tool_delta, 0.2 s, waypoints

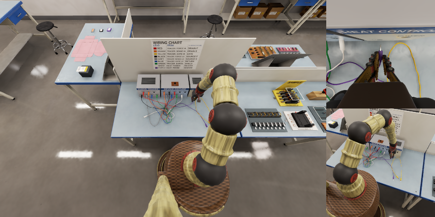R 317 1039 622, 0 99 16, 100 0 3, 11. Base. Head 0 63. Camera 1086, 0 90 45, 100 0 0

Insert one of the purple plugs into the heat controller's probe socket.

R512499501500500500495 B500500500
